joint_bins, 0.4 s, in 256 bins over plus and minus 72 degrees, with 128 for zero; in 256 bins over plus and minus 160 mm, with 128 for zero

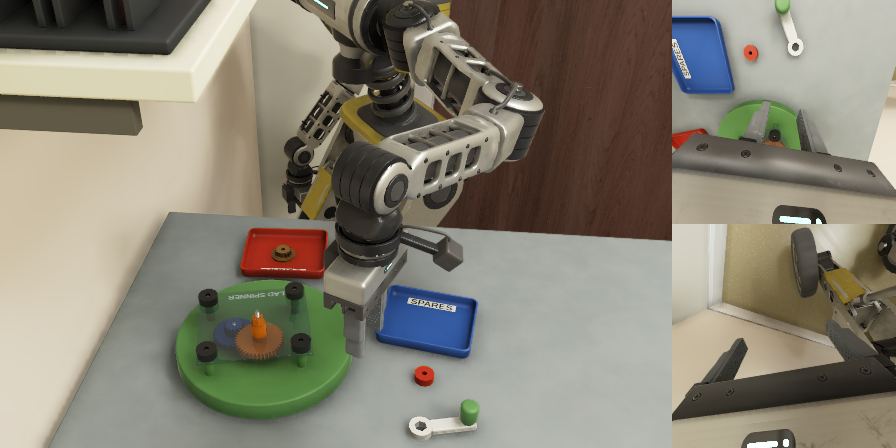R joints -42 9 -1 83 9 -41 0, 42 -272 459, 0 0 -100, 0 100 0, 110. L joints 72 83 -60 64 -97 101 -75, 362 630 965, 0 -1 -100, 82 57 -1, 38. Torso joints 376. Base. Camera 660 1137 1532, -37 -73 -58, -89 45 0

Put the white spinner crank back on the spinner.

128 128 128 128 128 128 128 255 118 130 125 106 132 115 151 89 128 128 128 128
